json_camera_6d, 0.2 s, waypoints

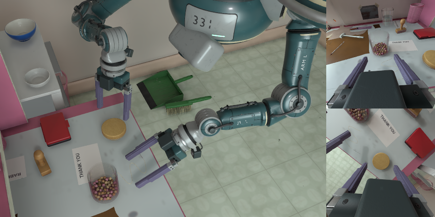R -145 4 1041, -10 77 64, -87 -38 32, 80. L -73 161 952, -82 55 15, -35 -69 63, 80. Camera 869, 2 -68 -73
{"right": {"position": [-0.145, 0.004, 1.041], "rotation": [-0.487, 0.522, -0.700, -0.868, -0.378, 0.323], "gripper": 0.080}, "left": {"position": [-0.073, 0.161, 0.952], "rotation": [-0.454, -0.467, -0.759, -0.346, -0.693, 0.633], "gripper": 0.080}}

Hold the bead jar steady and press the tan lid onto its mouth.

{"right": {"position": [-0.146, 0.008, 1.053], "rotation": [-0.490, 0.532, -0.690, -0.867, -0.380, 0.323], "gripper": 0.080}, "left": {"position": [-0.075, 0.162, 0.950], "rotation": [-0.459, -0.461, -0.760, -0.351, -0.691, 0.632], "gripper": 0.080}}
